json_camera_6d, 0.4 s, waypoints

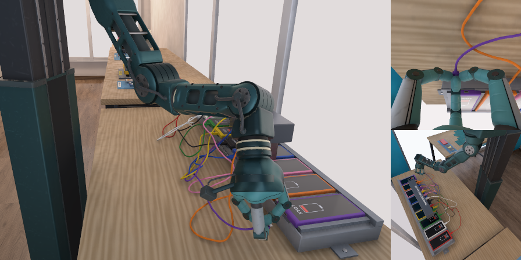R 134 187 570, 23 88 41, 27 -46 84, 6, tips 0 -15 137, 13 8 137, 3 -1 130. Base. Camera 412, 4 -93 -36
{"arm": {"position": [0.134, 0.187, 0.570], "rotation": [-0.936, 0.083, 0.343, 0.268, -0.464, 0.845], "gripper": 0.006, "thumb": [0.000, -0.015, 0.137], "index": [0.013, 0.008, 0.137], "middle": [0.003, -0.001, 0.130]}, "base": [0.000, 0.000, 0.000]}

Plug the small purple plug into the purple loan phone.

{"arm": {"position": [0.153, 0.179, 0.593], "rotation": [-0.950, 0.047, 0.310, 0.261, -0.429, 0.865], "gripper": 0.001, "thumb": [0.000, -0.007, 0.132], "index": [0.002, 0.002, 0.129], "middle": [0.001, -0.001, 0.131]}, "base": [0.000, 0.000, 0.000]}
